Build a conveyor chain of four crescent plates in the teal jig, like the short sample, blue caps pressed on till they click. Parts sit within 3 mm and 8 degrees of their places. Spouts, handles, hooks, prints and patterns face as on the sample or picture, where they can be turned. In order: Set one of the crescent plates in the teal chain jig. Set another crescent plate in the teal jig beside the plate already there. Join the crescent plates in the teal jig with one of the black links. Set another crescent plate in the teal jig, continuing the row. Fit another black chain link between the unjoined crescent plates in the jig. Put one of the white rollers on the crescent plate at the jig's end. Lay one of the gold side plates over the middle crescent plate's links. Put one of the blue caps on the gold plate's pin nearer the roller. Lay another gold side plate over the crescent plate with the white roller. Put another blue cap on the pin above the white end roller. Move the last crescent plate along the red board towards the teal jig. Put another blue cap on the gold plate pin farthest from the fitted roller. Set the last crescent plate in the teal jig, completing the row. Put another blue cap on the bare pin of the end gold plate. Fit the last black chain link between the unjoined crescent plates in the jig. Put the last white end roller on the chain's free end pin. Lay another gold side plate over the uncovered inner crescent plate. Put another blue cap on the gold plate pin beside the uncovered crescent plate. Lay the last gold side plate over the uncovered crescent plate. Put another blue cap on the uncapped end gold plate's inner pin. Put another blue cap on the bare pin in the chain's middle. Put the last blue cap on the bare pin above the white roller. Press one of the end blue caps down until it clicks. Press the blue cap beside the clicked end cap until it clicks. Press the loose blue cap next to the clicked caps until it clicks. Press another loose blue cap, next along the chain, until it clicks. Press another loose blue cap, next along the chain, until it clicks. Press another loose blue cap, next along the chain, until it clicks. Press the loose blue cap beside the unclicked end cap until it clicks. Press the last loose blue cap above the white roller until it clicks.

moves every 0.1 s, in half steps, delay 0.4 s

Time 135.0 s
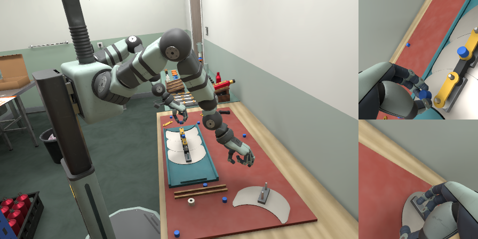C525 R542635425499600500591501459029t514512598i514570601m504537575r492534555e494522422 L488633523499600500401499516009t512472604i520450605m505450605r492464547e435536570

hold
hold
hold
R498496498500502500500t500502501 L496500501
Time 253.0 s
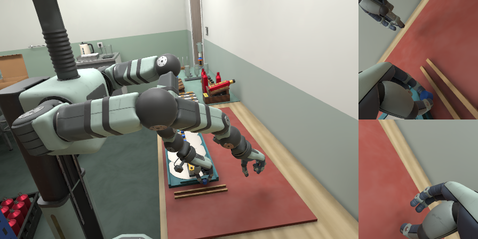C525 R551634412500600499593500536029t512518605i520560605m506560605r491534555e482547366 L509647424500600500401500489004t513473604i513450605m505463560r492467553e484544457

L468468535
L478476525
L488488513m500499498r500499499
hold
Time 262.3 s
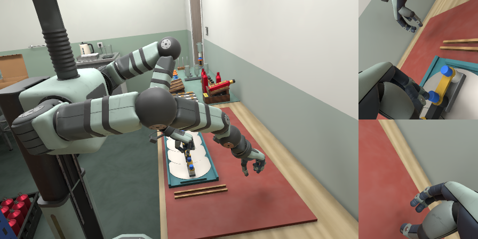C525 R551634412500600499593500536029t512518605i520560605m506560605r491534555e482547366 L495636451514599497404514524000t518463568i515462604m505464562r491466555e486534482

hold
L494516501i499497501
L496500501
L496492509503504504500i499497501
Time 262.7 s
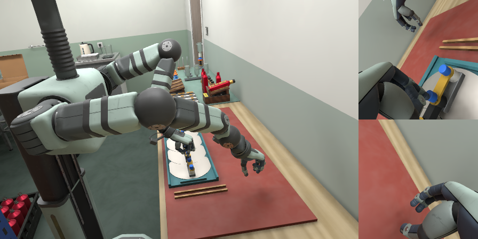C525 R550634412500600499593500536029t512518605i520560605m506560605r491534555e482547366 L495638450516599496404516524000t518463568i515463604m505464562r491466555e487536483

L494488522500510502500i499496501e486480580
L492486532500512500500i500498501e475482619
L491486536500514498500i500499500e467496629
L491492538500516500500i500499500e458512635
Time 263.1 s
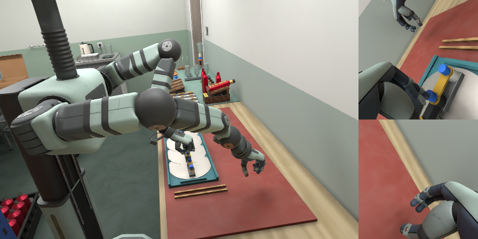C525 R551635412500600499593500536029t512518605i520560605m506560605r491534555e482547366 L495638451514599497404515524000t518463568i515462604m505464562r491466555e487535483

L497496537500518500500i500501500e449530631
L498502529498516498500e457534598
L499508515e477530549
L498514500e497528517
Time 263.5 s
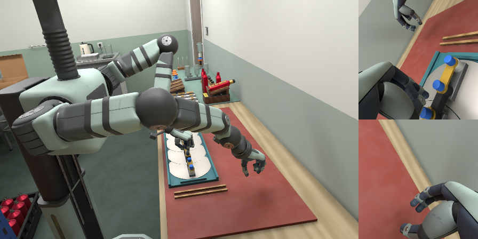C525 R551634412500600499593500536029t512518605i520560605m506560605r491534555e482547366 L495636456513599496406514530000t518463568i514460605m505464562r491466555e482532504

R497500496 L497518496e505528503
L498520498i500499500e505526505
L494526499e507530503
L492528502502502502500i500498501e508528498
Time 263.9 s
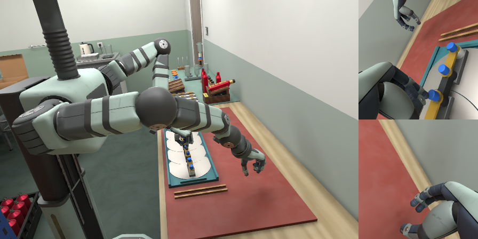C525 R551634412500600499593500536029t512518605i520560605m506560605r491534555e482547366 L494636464513599494409514540000t518463568i515460605m505464562r491466555e474539524

Le507522496
L494516501
L496500501i499495502
L496488513i499495502
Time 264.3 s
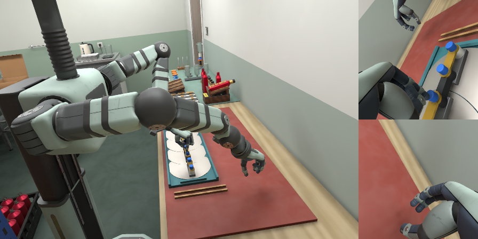C525 R550634412500600499593500536029t512518605i520560605m506560605r491534555e482547366 L494638463514599493409516539000t518463568i515463603m505464562r491466555e474543526

L495480538i499495502
L488484553i500499500
L487494556i500501500
L490504541e456510544
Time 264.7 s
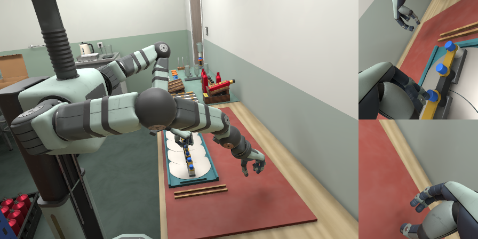C525 R551634412500600499593500536029t512518605i520560605m506560605r491534555e482547366 L494638463514599493410515540000t518463568i515463604m505464562r491466555e474541525

L496512519i500501500e482516520
L498516502e501520504
L499518496e508522498
L496518499
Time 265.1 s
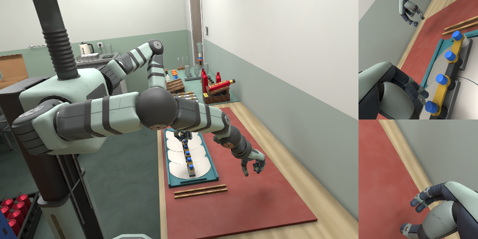C525 R551634412500600499593500536029t512518605i520560605m506560605r491534555e482547366 L493635473513599494410514540000t518463568i514459605m505464562r491466555e463540536

L492526502
L493528504
L493528504i500498501
L495516503i500497501
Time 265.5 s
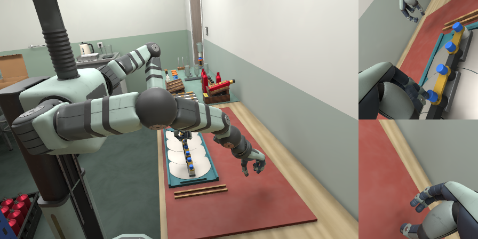C525 R551634412500600499593500536029t512518605i520560605m506560605r491534555e482547366 L493637475513599494410515540000t518463568i515461604m505464562r491466555e461543539

L494500501
L497488515i499497501
L493482538
L488484553i499500500
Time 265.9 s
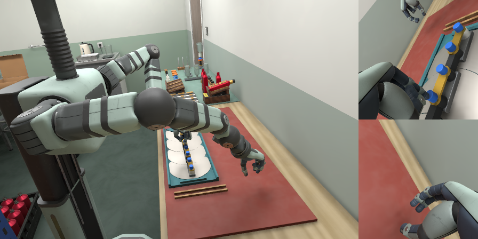C525 R550634412500600499593500536029t512518605i520560605m506560605r491534555e482547366 L493638475515599493410517540000t518463568i515462604m505464562r491466555e460545540

L486492554i500501500
L492500540
Li500501500
L500500502
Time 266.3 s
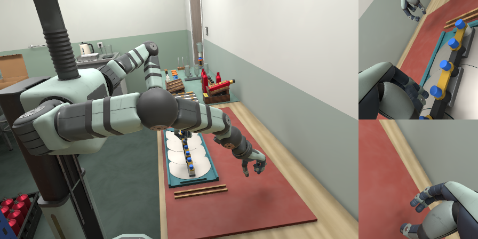C525 R551635412500600499593501536029t512518605i520560605m506560605r491534555e482547366 L493637478513599494410514540000t518463568i514459605m505464562r491466555e455541542

hold
hold
hold
hold
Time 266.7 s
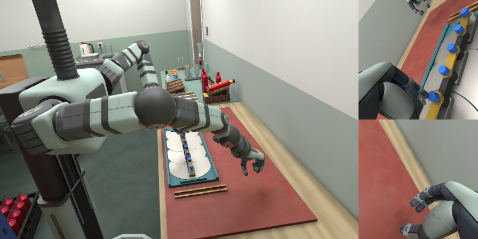C525 R550634412500600499593500536029t512518605i520560605m506560605r491534555e482547366 L491636488513599494410515540000t518463568i514459605m505464562r491466555e447539547

L498498498
hold
L498498498
hold
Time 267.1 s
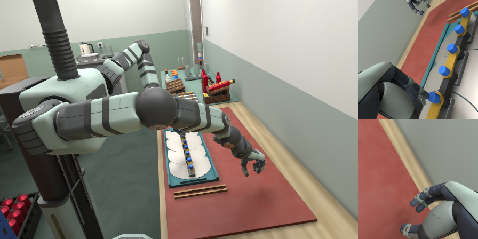C525 R551634412500600499593500536029t512518605i520560605m506560605r491534555e482547366 L491636488513599494410514540000t518463568i515460604m505464562r491466555e447539547

hold
R491478504500494500500 L498504498
R482456510500488500500 L498512498
R460442524500482500500 L496516501
R438440539500478500500e487454486 L494518501
R424442550500476500500 L494520501
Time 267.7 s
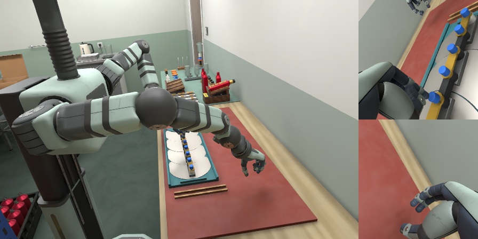C525 R551634412500600499593500536029t512518605i520560605m506560605r491534555e482547366 L491635488513599494410514540000t518463568i515460604m505464562r491466555e447539547

R421448553500474500500 L493526504
R421452555500474500500
R421454555500474502500 L493520505
R421454555500474502500 L495506505e500496500
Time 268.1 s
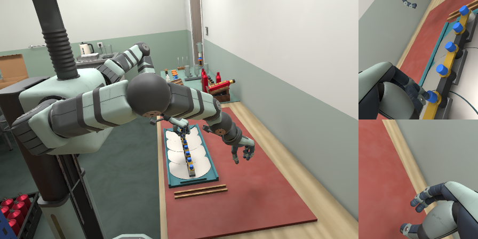C525 R543624418500600499588500547029t512518605i520560605m506560605r491534555e480538364 L491637487514599493410515540000t518463568i515461604m505464562r491466555e447542548

R421452555500474500500 L495490507e495480497
R419450555500474500500 L493482528502490502500i500497501e480472502
R417448553500474500500 L489480547500480500500i500498501
R418450549500476500500 L486488554500476500500i500499500
